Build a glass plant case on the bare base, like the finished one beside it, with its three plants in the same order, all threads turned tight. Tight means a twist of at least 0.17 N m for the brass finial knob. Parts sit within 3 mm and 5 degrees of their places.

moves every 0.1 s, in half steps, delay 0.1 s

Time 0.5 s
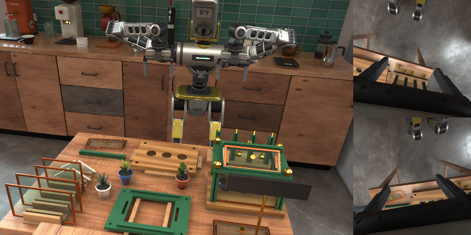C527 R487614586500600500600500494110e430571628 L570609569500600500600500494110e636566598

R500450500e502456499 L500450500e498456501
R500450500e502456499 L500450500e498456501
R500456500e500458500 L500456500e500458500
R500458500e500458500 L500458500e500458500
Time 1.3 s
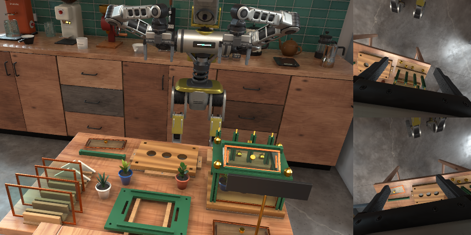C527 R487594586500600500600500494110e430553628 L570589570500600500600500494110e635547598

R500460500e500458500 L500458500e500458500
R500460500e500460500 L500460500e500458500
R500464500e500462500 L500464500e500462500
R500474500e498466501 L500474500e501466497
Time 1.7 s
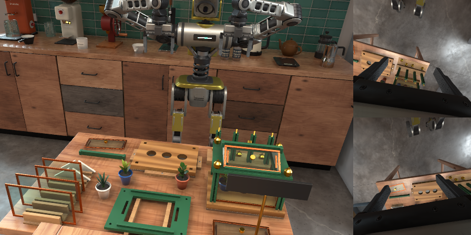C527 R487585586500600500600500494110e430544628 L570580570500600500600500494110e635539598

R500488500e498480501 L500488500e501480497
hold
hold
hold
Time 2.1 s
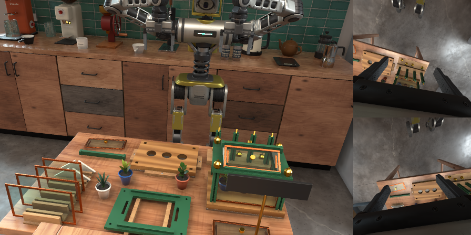C527 R487584586500600500600500494110e430541628 L570579570500600500600500494110e636536598

hold
hold
B500500495
B500500484
B500500471
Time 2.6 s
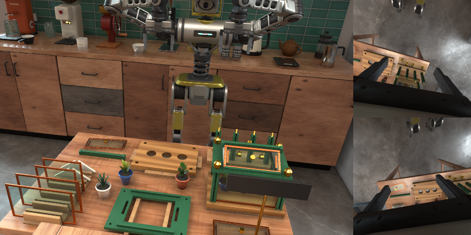C527 R484584587500600500600500491110e429541630 L567579569500600500600500491110e634536596

B500500459
R498500501 L498500501 B500500448
L498500501 B500500438
R499500503 B500500431
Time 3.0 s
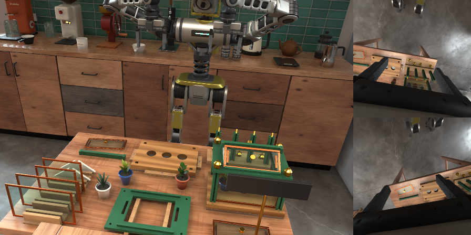C527 R474584597500600500597500477110e424541648 L553579567500600500597500477110e622536584

L498500501 B500500427
R498498501 L498500501 B500500424
B500500424
B500500427
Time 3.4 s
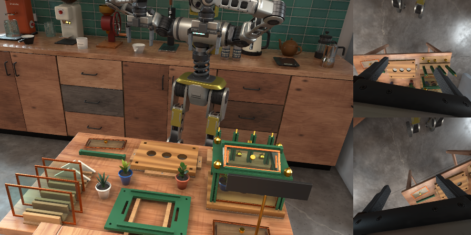C527 R459584615500600500590500456110e423541676 L530579568500600500590500456110e601536568

B500500432
B500500439
B500500448
R502500499 B500500459
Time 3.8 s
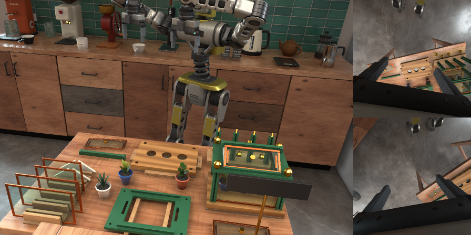C527 R451584632500600500580500440110e427541699 L512579572500600500580500440110e582536560

B500500471
L501500497 B500500484
R501500497 L503500497 B502500495
B508500500
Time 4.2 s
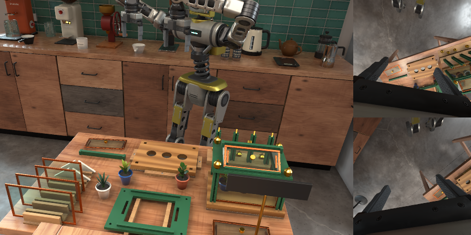C527 R449584637500600500576500436110e429541706 L506579574500600500576500435110e576536558

B519500500
B530500499
B539500499
B547500499
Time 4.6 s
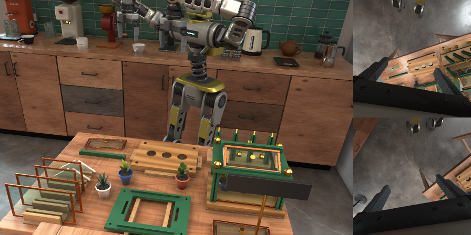C527 R442584629500600500576500435110e422541697 L499579565500600500576500435110e568536549

L500500500 B554500499
B560500499
B565500499
B567500499
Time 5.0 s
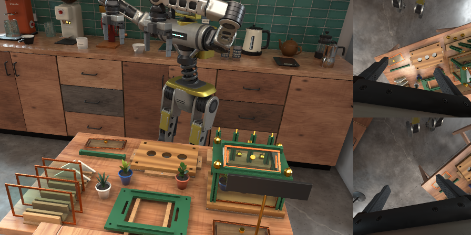C527 R423584606500600500576500435110e405541678 L480579543500600500576500435110e551536529

B568500499
B567500499
B564500499
B560500500
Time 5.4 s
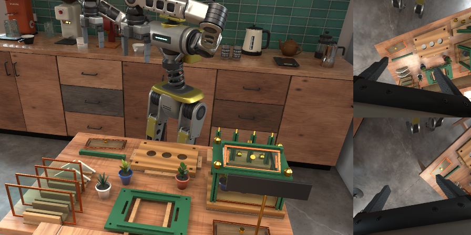C527 R406584587500600500576500435110e386541656 L463579524500600500576500435110e532536507

B554500500
B547500499
B539500499
B530500499
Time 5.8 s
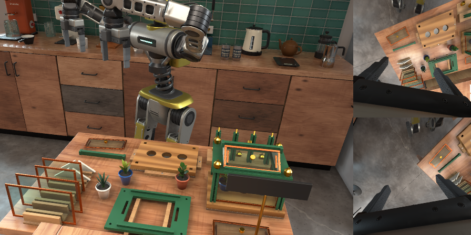C527 R392584571500600500576500435110e373541640 L449579508500600500576500435110e518536491

B520500500
B510500500
B502500504
B499500512
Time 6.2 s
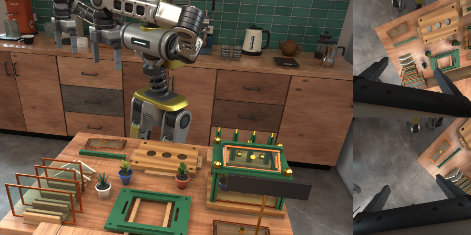C527 R388584567500600500576500435110e369541635 L445579504500600500576500435110e515536487

B499500523
L501500497 B500500535
R501500496 B501500545
R501500497 B501500554
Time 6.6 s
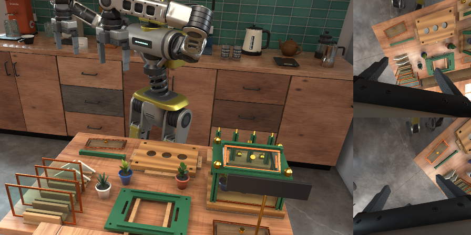C527 R393584556500600500583500445110e366541624 L457579500500600500583500444110e526536490

L502500499 B500500561
B500500568
B500500573
B500500577
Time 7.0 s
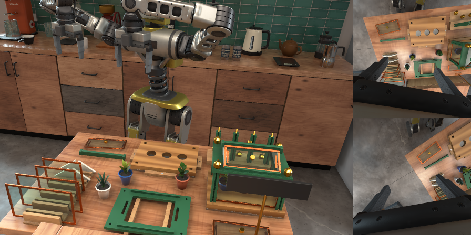C527 R402584540500600500592500460110e363541599 L475579496500600500592500460110e546536501

B500500578
R502500499 B500500578
B500500577
B500500574
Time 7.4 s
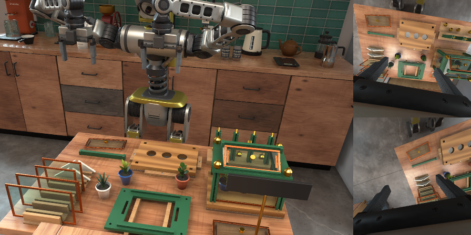C527 R420584520500600500599500486110e366541570 L502579497500600500599500486110e567536518

B500500569
B500500563
R498500501 B500500555
B500500546
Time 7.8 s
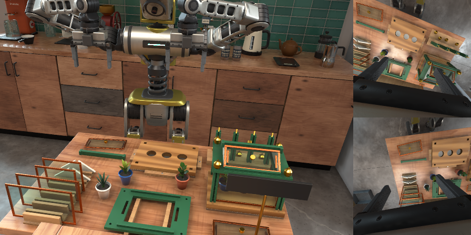C527 R433584510500600500600500502110e373541548 L518579501500600500600500502110e581536535

R498500501 B500500537
B500500526
R498500501 B500500515
L497500499
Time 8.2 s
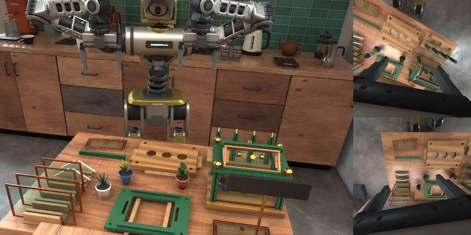C527 R441584506500600500599500511110e377541539 L526579504500600500599500511110e586536543

R498500501
hold
hold
hold
R500508494500506500460 L508504499500494500500
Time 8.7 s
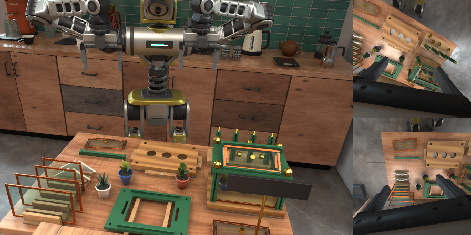C527 R441584506500600500599500511110e377541539 L526579504500600500599500511110e585536543

R501518485500514500460 L517510501500486500500
R504530475500522500460 L530516501500476500500
R506538468500528500489 L540520499500468500500
R505544465500534500500 L546524497500464500500
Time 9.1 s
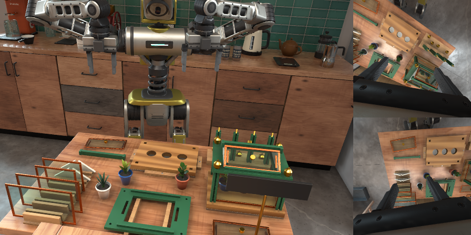C527 R441590501500600500600500496066e378542536 L532582504500600500596500527110e590538546

R504546461500536500500 L546526497500462500500
R506548460500536500500 L546526499500462500500
R506548460500536500500e516504480 L546524499500462500500e525510525
R506546462498536501500e517502482 L548524499500462500500
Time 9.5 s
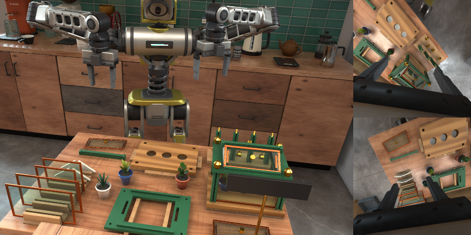C527 R442599494500600501596500472066e382544531 L540587504500600500586500550110e596542551

R504546463498536501500e516506480 L546524499500462500500
R504548463500536500500 L546524499500462500500
R506548460500536500500 L546524499500462500500
R506546460499536498500 L546526499500462500500
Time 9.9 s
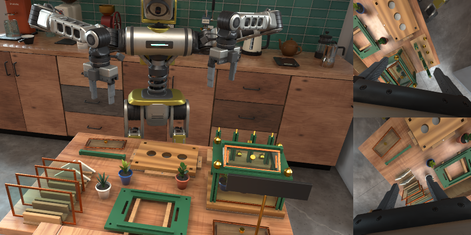C527 R443609486500600501585501447066e386546526 L551593504500600500568500573110e601545556

R506546460497536499500 L546524499500462500500
R504546461498536501500 L546524499500462500500
R506546462500536500500 L546524499499462498500
R506546460500536500500 L546524499502464499500
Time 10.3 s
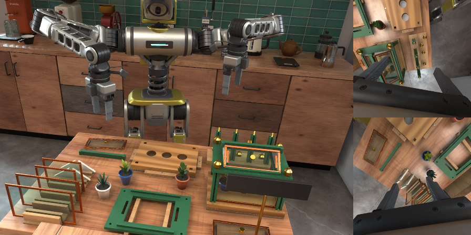C527 R444620477500600500567500426066e390550521 L561598503499600500545501589110e606550561

R504548461500536500500 L546524499502464499500
R504548463500534500500e528514478 L548526499500462500500
R506546462498534501500 L548526499499462498500e511510521
R506546460498536501500 L546524499500462500500
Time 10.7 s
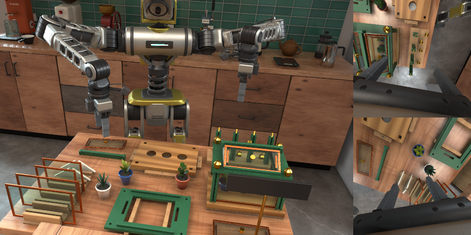C527 R445630469500600501545501411066e397554515 L571604503500600500518500598110e609553565

R506546460499536498500 L546522497500462500500
R504548461499536498500 L546524499500462500500
R506546462498536501500 L546526499499462498500
R506546462498536501500 L546526499499462498500
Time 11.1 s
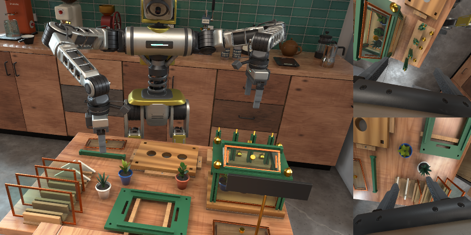C527 R446640460500600500519500402066e403560511 L581609503500600500489500599110e611557569

R506546462500534500500 L546524499500464500500
R503542465500530500500 L540522499500468500500
R503534472500526500500 L534518499500472500500
R502522480500520500500 L525512500500478500500
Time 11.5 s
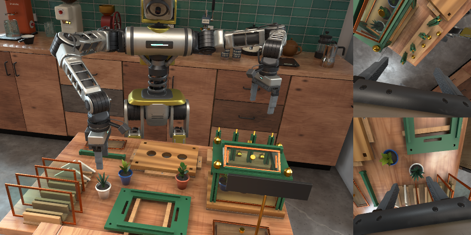C527 R448650452500600500495500400066e411568507 L590614503500600500464500593110e612560571

R502514487498512501500 L517508501500486500500
hold
R499502498 L502502499
R500500500500500500500
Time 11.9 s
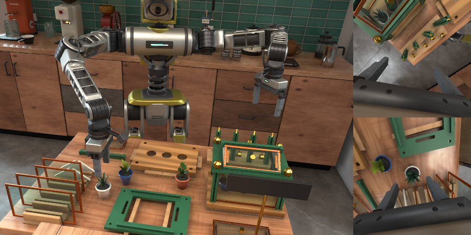C527 R448652450500600500487500401066e413569506 L593615503500600500456500590110e613560572

hold
R500504500
R498516501
R496534501499500498500
R498552501
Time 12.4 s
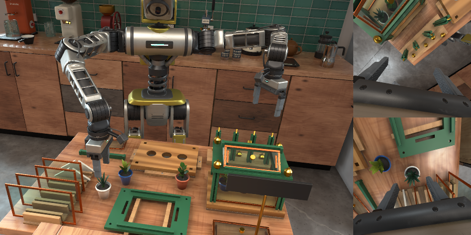C527 R448656450500600500487500401066e413572506 L593615503500600500456500590110e613560572

R497564499
R500568500
R500562500
R500546500
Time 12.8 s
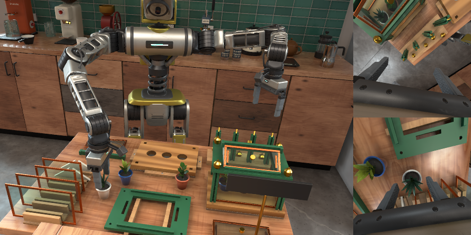C527 R447670450501600500487500401066e416581506 L593615503500600500456500590110e613560572

R500530500
R499516498
hold
hold
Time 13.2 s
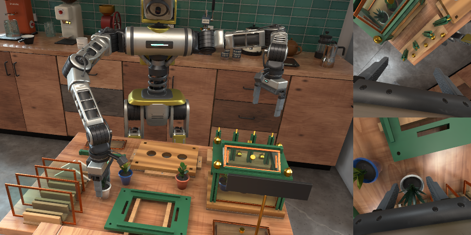C527 R447674450501600500487500401066e417584506 L593615503500600500456500590110e613560572

hold
hold
R500500500500500500497
hold
R500500500500500500497
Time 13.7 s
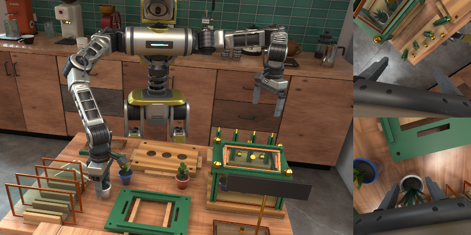C527 R447674450501600500487500401063e417584506 L593615503500600500456500590110e613560572

hold
R500500500500500500497
hold
R500500500500500500497
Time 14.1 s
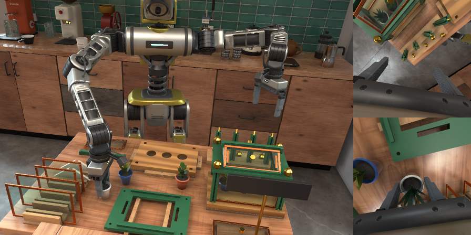C527 R447674450501600500487500401054e417584506 L593615503500600500456500590110e613560572

hold
R500500500500500500497
hold
R500500500500500500497
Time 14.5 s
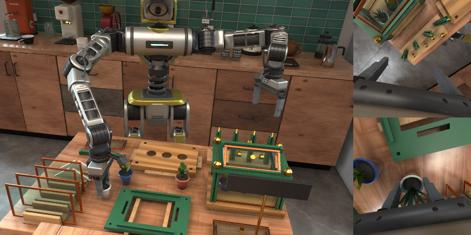C527 R447674450501600500487500401053e417584506 L593615503500600500456500590110e613560572

hold
R500496500
R500482500
R500462500
R500440500e487452498
R500422500e483442499
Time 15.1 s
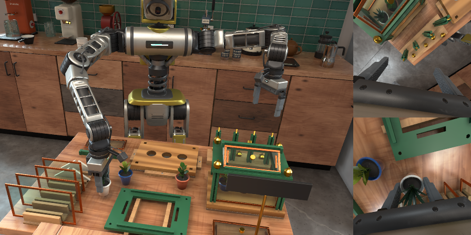C527 R447664450501600500487500401053e415578506 L593616503500600500456500590110e613561572

R500414500
R501412502
R508412506
R517414513
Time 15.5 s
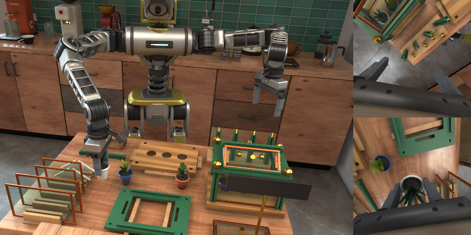C527 R448648450501600500487500401053e411566507 L593615502500600500456500590110e613560572

R535428528
R552446542
R568474553
R577498561
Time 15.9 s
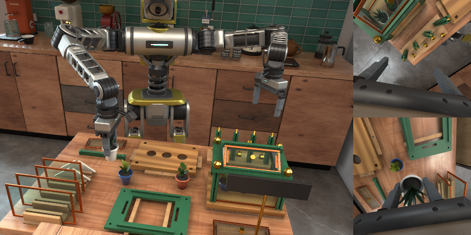C527 R458636459500600500487500401053e411558508 L593615503500600500456500590110e613560572

R580516564e534486495
R578522563e542492492
R578524564e546494493
R578524564
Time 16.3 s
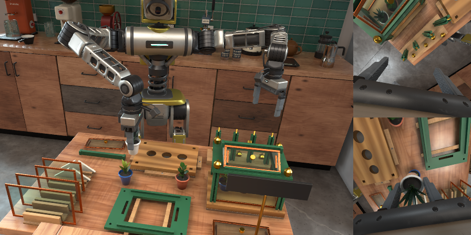C527 R476640472500600500487500401053e420555507 L593615503500600500456500590110e613560572

R578524563
R578524563
R578526564
R578526564
